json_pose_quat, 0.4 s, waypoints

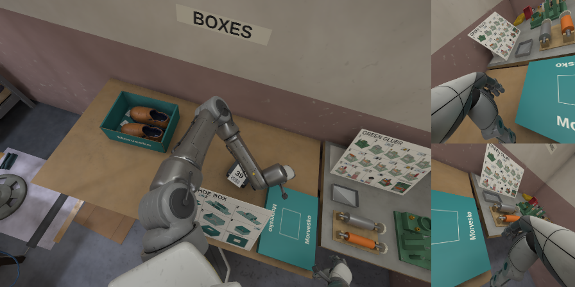R 547 -176 152, 0 0 -100, 100 2 0, 89, tips 10 -2 134, 25 103 136, 6 103 136, -12 104 131. L 600 204 135, -1 0 -100, -100 -1 1, 89, tips 10 1 133, 25 -104 135, 6 -104 135, -11 -104 131. Base. Camera 118 141 1062, 27 37 -89, 89 -45 9
{"right": {"position": [0.547, -0.176, 0.152], "rotation": [0.000, 0.700, 0.714, 0.002], "gripper": 0.089, "thumb": [0.010, -0.002, 0.134], "index": [0.025, 0.103, 0.136], "middle": [0.006, 0.103, 0.136], "ring": [-0.012, 0.104, 0.131]}, "left": {"position": [0.600, 0.204, 0.135], "rotation": [0.002, 0.711, -0.703, -0.002], "gripper": 0.089, "thumb": [0.010, 0.001, 0.133], "index": [0.025, -0.104, 0.135], "middle": [0.006, -0.104, 0.135], "ring": [-0.011, -0.104, 0.131]}, "base": [0.000, 0.000, 0.000]}

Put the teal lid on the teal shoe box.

{"right": {"position": [0.545, -0.176, 0.110], "rotation": [0.000, 0.701, 0.713, 0.000], "thumb": [0.010, -0.001, 0.134]}, "left": {"position": [0.599, 0.203, 0.109], "rotation": [0.002, 0.711, -0.703, 0.000], "thumb": [0.010, 0.002, 0.133], "ring": [-0.011, -0.105, 0.132]}}
